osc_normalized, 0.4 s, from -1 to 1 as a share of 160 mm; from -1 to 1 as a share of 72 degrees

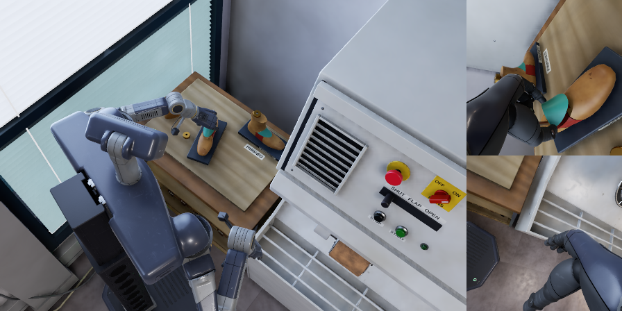R 222 -270 238, -42 0 -91, 91 0 -42, 96, tips 15 -12 123, 21 106 124, 4 106 125, -13 107 122, -28 104 102. L 494 283 104, 35 23 -91, -54 84 0, 26, tips 15 -19 124, 15 -74 125, 6 -45 63, -10 -44 56, -22 -42 51. Base. Camera -112 -570 1666, 33 38 -86, 81 -59 6

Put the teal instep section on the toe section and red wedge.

[0.000, 0.000, 0.000, 0.000, 0.000, 0.000, -1.00, 0.000, 0.000, 0.000, 0.000, 0.000, 0.000, 0.000, 0.000, 0.000, 0.000, 0.000, 0.000, 0.000, 0.000, 0.000, -0.001, -0.002, -0.041, -0.004, 0.006, 0.004, 0.78, 0.000, 0.000, 0.000, 0.000, 0.000, 0.000, 0.000, 0.000, 0.000, 0.000, 0.000, 0.000, 0.000, 0.000, 0.000, 0.000, 0.000, 0.000]
